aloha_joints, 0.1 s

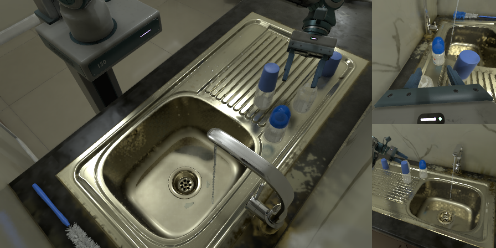R joints -26 75 22 39 106 -95 119, 719 213 973, 28 -79 -54, -94 -33 0, 64. Torso joints 573. Camera 849 -334 1516, -41 37 -83, 74 67 -7
[-0.459, 1.311, 0.384, 0.674, 1.843, -1.665, 2.084, 0.58, 0.573]

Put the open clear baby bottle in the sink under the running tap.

[-0.466, 1.314, 0.384, 0.667, 1.830, -1.644, 2.064, 0.76, 0.573]
